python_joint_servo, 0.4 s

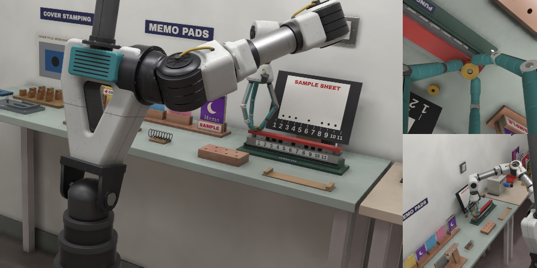R joints 127 35 -121 86 -67 77 126, 615 -141 82, 0 0 -100, -10 99 0, 24, tips 0 -18 198, 18 -1 198, -10 16 198. Torso joints 217. Base. Camera -949 -852 530, 83 48 -27, 52 -85 7
arm.servo_j([2.220, 0.610, -2.120, 1.499, -1.167, 1.350, 2.206])
arm.gripper.move(0.024)
arm.move_thumb(0.000, -0.018, 0.198)
arm.move_index(0.018, -0.001, 0.198)
arm.move_middle(-0.010, 0.016, 0.198)
torso.move(0.217)
base.move(0.000, 0.000, 0.000)

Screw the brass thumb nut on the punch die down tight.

arm.servo_j([2.219, 0.610, -2.122, 1.497, -1.164, 1.350, 2.209])
arm.gripper.move(0.038)
arm.move_thumb(0.000, -0.026, 0.199)
arm.move_index(0.022, 0.012, 0.199)
arm.move_middle(-0.020, 0.014, 0.199)
